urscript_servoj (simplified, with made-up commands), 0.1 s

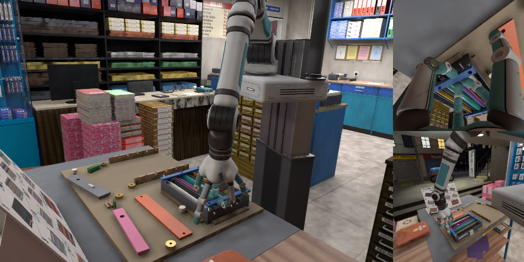R joints -52 57 93 -6 36 127, 401 407 69, -2 -12 -99, 34 -93 11, 15, tips 0 -16 132, 89 -29 145, 9 12 132, -9 12 133, -89 -29 145. Torso joints 886. Base. Camera 689 1080 485, -30 -91 -27, -95 31 2
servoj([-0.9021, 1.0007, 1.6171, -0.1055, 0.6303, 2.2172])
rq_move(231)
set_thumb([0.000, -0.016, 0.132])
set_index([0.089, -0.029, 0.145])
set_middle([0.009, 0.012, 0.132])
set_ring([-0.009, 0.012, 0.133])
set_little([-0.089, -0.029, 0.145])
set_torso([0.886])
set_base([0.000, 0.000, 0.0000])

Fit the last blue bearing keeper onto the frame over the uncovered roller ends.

servoj([-0.9011, 1.0124, 1.6110, -0.1060, 0.6227, 2.2169])
rq_move(255)
set_thumb([0.000, -0.010, 0.128])
set_middle([0.009, 0.006, 0.129])
set_ring([-0.009, 0.005, 0.129])
